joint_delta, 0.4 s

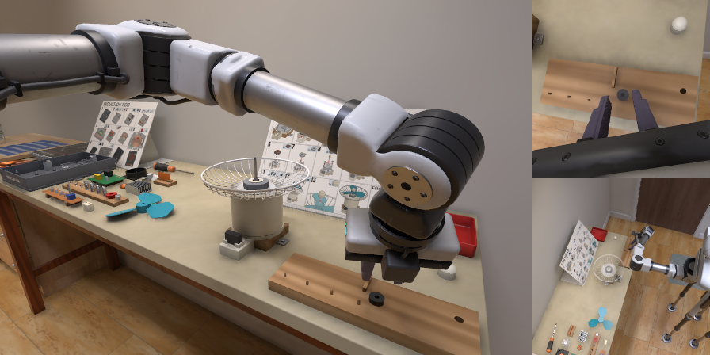R joints -12 98 104 112 114 90 -123, 685 -268 882, 47 17 -86, 35 -94 1, 31. Torso joints 654. Base. Camera 314 -320 1140, 79 52 -32, 54 -84 -3

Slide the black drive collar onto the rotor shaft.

R504482522492523487494500 B500500500
